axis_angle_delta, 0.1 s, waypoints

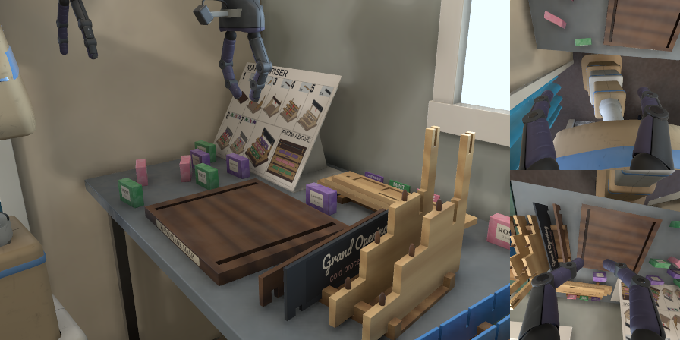R 407 -248 299, 0 0 -100, 0 100 0, 28, tips 0 -25 146, 0 19 146. L 258 77 364, 0 0 -100, 0 -100 0, 126, tips 0 75 146, 0 -74 147. Base. Camera -88 -866 436, 60 73 -33, 76 -65 -4

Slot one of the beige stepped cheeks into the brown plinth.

right position: 0.1 -0.3 -0.1; rotation: 0.91 -0.41 0.08 0.1; gripper: 3.0; thumb: 0.0 0.1 0.1; index: 0.0 0.3 0.1
left position: 0.1 -0.3 0.0; rotation: 0.92 -0.37 0.09 0.1
base: 2.8 -5.5 12.8
